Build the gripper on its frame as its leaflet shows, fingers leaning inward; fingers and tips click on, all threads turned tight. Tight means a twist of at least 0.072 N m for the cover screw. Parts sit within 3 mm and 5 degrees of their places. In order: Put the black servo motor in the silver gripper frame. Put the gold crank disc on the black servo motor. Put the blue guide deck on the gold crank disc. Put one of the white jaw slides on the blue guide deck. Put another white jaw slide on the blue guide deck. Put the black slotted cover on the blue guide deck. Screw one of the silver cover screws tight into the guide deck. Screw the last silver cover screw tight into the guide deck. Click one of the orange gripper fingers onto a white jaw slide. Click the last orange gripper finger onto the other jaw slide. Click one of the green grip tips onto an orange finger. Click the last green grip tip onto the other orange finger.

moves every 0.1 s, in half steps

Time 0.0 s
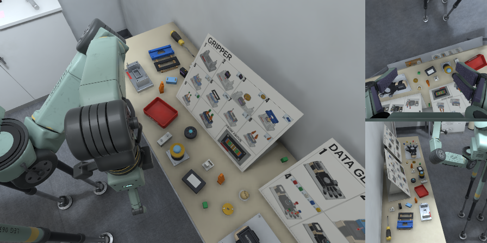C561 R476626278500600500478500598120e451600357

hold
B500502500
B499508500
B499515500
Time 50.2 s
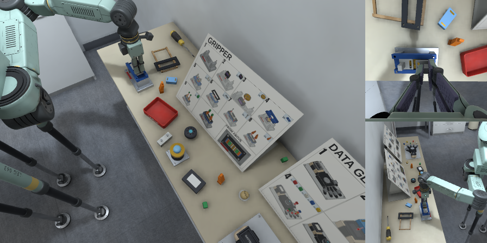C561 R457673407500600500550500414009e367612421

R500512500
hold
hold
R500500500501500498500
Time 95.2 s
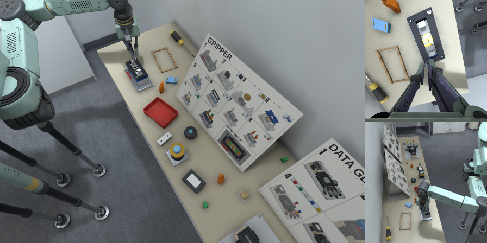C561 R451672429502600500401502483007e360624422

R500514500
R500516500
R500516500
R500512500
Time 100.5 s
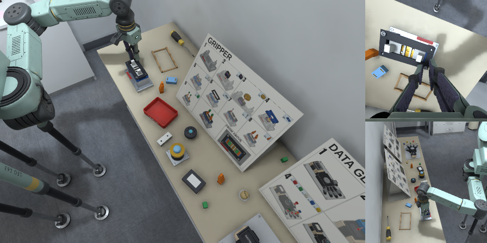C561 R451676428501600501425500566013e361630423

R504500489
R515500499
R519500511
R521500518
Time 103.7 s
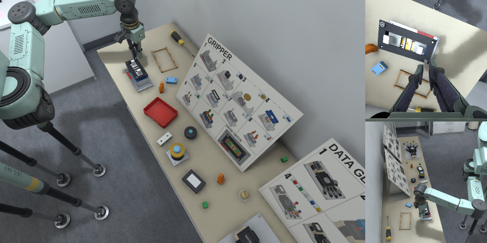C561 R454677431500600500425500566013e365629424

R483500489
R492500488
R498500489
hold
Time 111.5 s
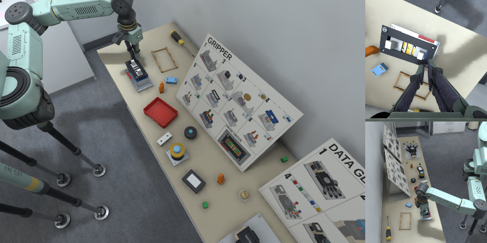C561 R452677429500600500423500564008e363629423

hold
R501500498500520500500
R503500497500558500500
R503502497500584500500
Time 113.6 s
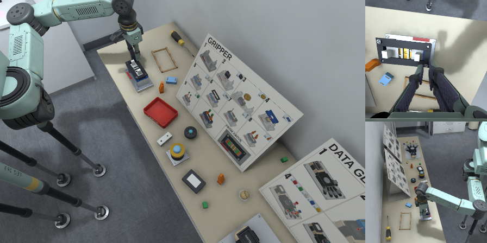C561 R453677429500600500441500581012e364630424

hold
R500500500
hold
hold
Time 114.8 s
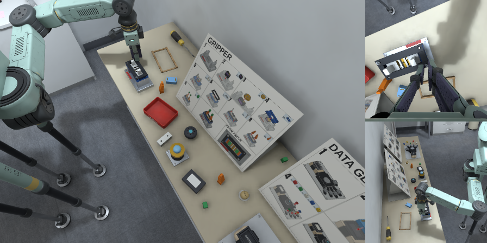C561 R453677428500600500483500598008e364632424

R500500500500500500504
R500500500500494500500
R499500502500462500500
R499500504500428500500
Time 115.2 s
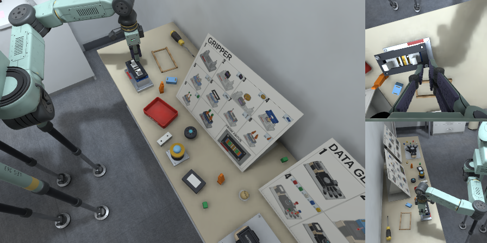C561 R453677428500600500464500593012e364632424

R498500506500414500500
R499500504500418500500
R500500500500450500500
R505498498500482500500
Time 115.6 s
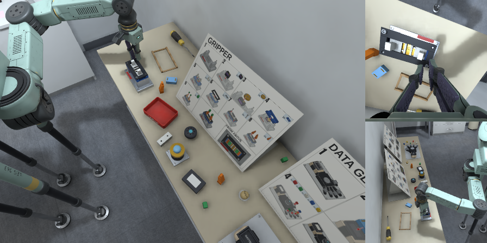C561 R452677429500600500426500567012e364629424

R511498504
R515500512
R509500516
R498500512
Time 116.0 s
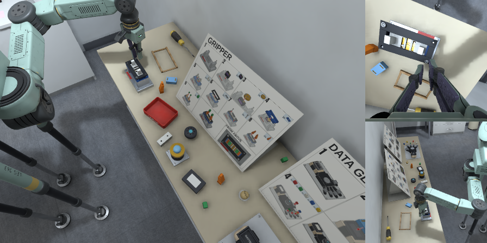C561 R454677431500600500425500566012e365629424

R485500501
R481500489
R482500480
R479500475
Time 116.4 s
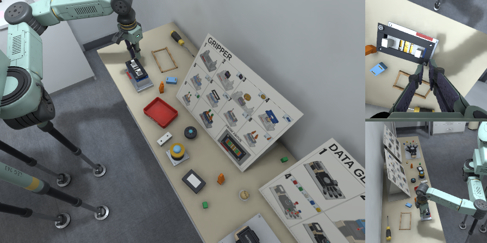C561 R452677430502600502425500566012e362629423

R485500471
R490500469
R498500476
R505500487
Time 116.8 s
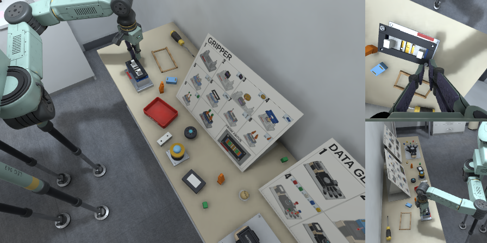C561 R453677429501600503425499566011e362629423

R509500499
R512500509
R508500514
R496500511498500499500
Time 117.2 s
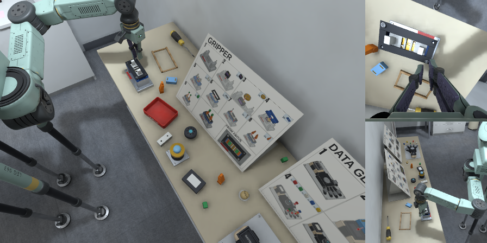C561 R454677431500600500425500566012e365629424

R485500499
R483500489
R492500486
R499500487
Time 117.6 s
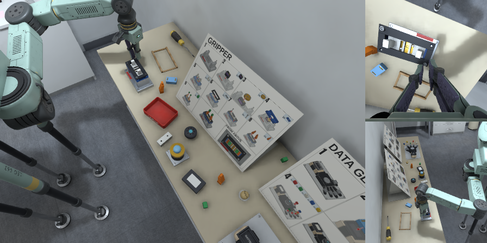C561 R452677430501600501425500566012e363629423

R499500491499498502500
R498500493497496501500
R498500493497496501500
hold
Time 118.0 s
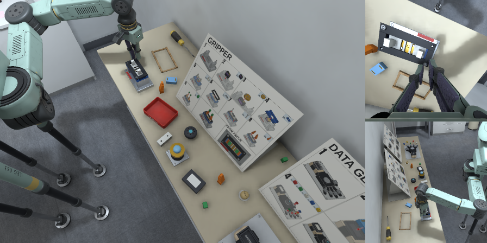C561 R452677430501600501423500564012e363629423

hold
R498500493497502501504
hold
hold
hold
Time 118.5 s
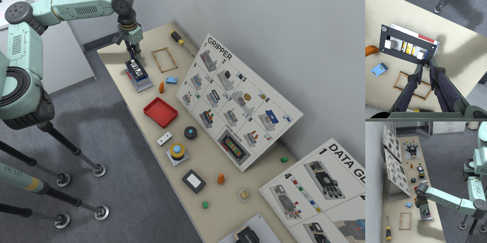C561 R452677429500600500423500564016e363629423

R500500500
hold
hold
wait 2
R500500500500500500484
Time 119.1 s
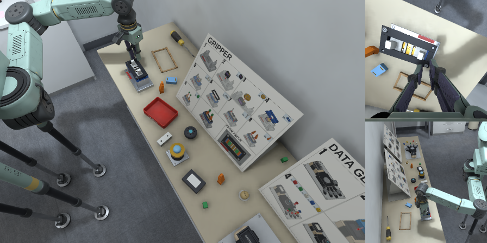C561 R452677429500600499423500564016e363629423

hold
hold
hold
hold
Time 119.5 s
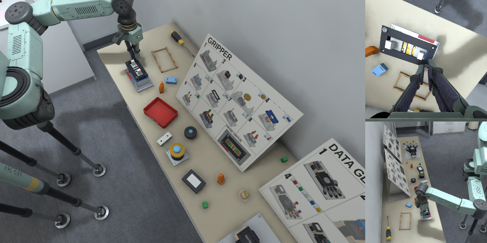C561 R452677429500600499423500564008e363629423

hold
R501500498500520500500
R503500497502556501500
R503500497502584501500
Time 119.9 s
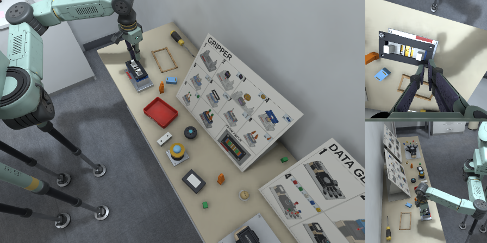C561 R452677429500600500437500578008e364630424

R502500494500594500500
R501500496498572499500
R501500498500536500500
hold
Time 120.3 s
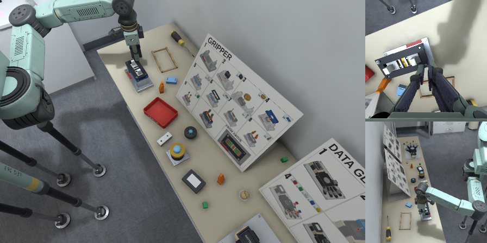C561 R453677428500600500482500598008e364632424

hold
R500500500498500499510
R500500500500500500504
R500500500500500500500
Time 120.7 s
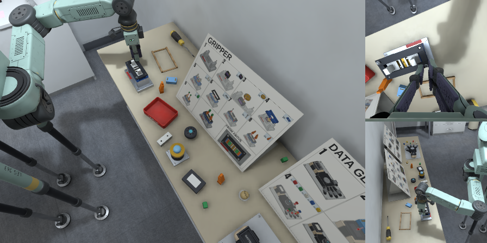C561 R453677428500600500482500598012e364632424

hold
R500498500
R500486500
R500472500
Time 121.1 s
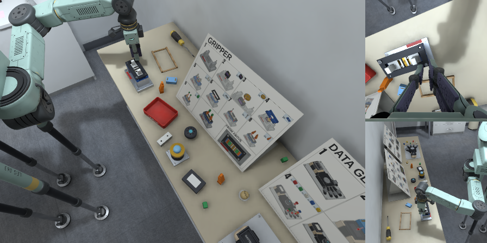C561 R453675428500600500482500598012e364631424

R500466500
R500468500
R500482500
hold
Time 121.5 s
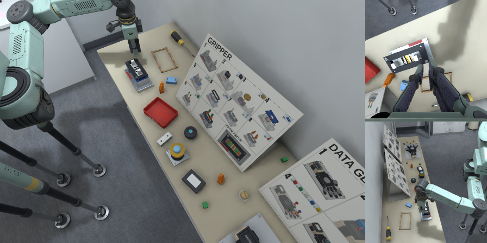C561 R453669428500600500482500598012e365628424

R500500500
hold
R501500498500500500528
R510500485500492500500
R521500465500484500500
R538500439500472500500
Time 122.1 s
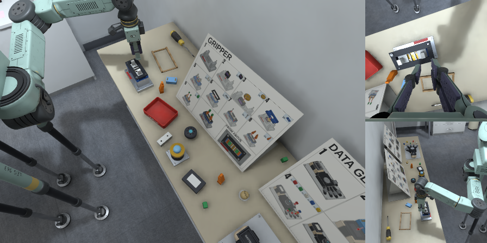C561 R456669423500600500474500596028e367627424

R550500416500462500500
R560502403500454500500
R565502394500450500500
R567502388498448499500
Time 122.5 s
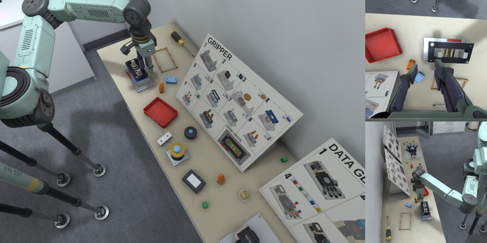C561 R470670401499600501442499582040e381622425

R568500387498448499500
R566500390498448499500
R568500391499448497500
R568502391499448497500
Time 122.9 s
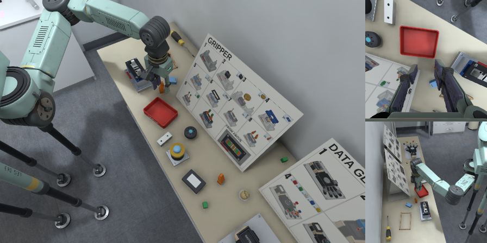C561 R484670377500600500416500554040e403615422

R566502390498448499500
R567500388498446499500
R568500391501448498500
R568500391501448498500e606508444
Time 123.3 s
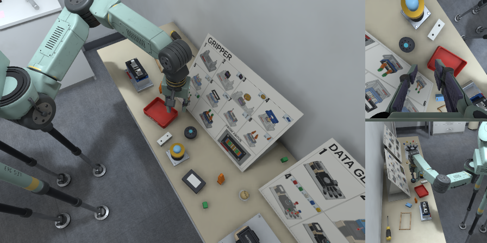C561 R499670353499600501401499517040e427609411

R569500389499448497500e605516437
R568502391498448499500
R566502390498448499500
R568500387499448497500
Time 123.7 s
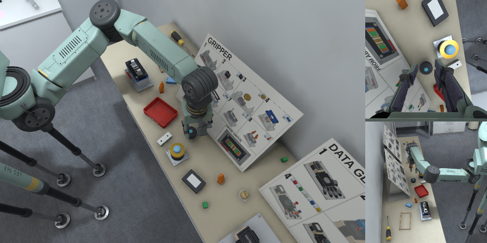C561 R514670329499600500403499478040e448610395

R569502389501448498500
R567502395501448498500
R566502397499450497500
R562504402499454497500
